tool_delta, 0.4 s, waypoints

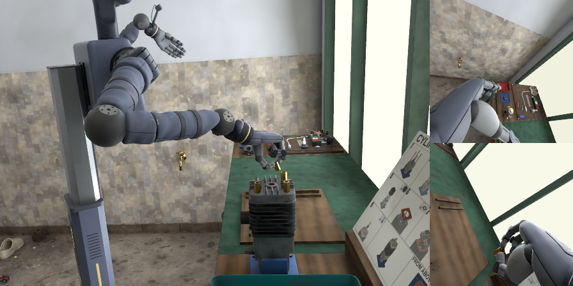R 159 362 1046, 38 92 -9, 83 -30 46, 2, tips 18 34 106, 19 57 109, 7 45 62, -10 43 56, -22 41 51. L -158 21 1869, 82 54 -17, 1 -32 -95, 96, tips 15 12 123, 21 -106 124, 4 -106 125, -13 -107 122, -28 -104 102. Base. Camera 576, -2 26 97, 100 7 0

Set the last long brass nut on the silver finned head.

R415426450522509489498t501506496i501491495m500499501r500500500l500500500 L500500500 B500500500
